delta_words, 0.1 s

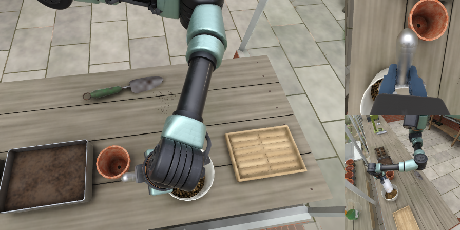R -49 502 84, -24 96 11, -17 -15 97, 17. Camera 693, 2 90 44, 100 -2 0

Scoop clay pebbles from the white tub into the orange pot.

R right 12 up 8 near 1 tipnear 3 ccw 3 tipleft 8 close 17
